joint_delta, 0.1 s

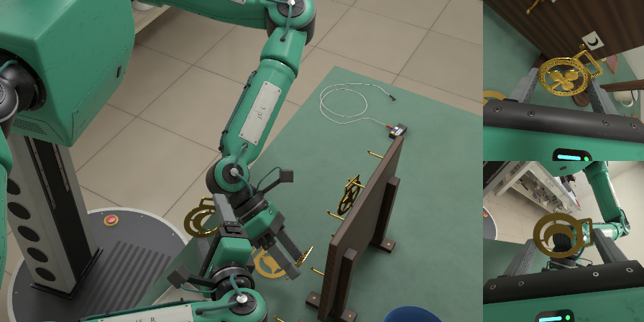R joints 61 59 -66 93 -22 94 -159, 480 -244 257, -56 82 -13, 25 32 92, 87. L joints 86 1 -112 95 22 -65 -37, 618 -175 107, 77 -32 -55, 6 -82 57, 74. Torso joints 615. Camera 746 -827 1064, -24 65 -72, 94 33 0

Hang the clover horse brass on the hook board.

R500500500500500500500489 L539524515553532479494489
